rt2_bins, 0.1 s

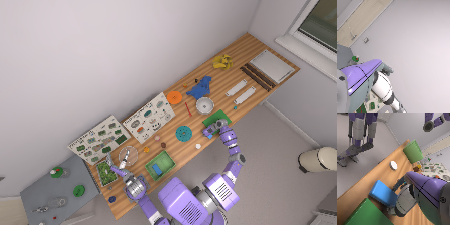R 408 -467 22, 34 -6 -94, 1 100 -7, 21, tips 14 22 124, 21 72 126, 6 43 71, -10 40 63. L 555 150 535, 84 -53 -12, -53 -84 -3, 96, tips 15 12 123, 21 -106 124, 4 -106 125, -13 -107 122. Base. Camera 202 -55 1471, 36 -17 -92, -61 -79 -9

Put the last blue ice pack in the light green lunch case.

0 129 136 137 128 128 128 240 128 128 128 128 128 128 128 128 128 128 128 128 128 128 128 128 128 128 0 128 128 128 128 128 128 128 128 128 128 128 128 128 128 128
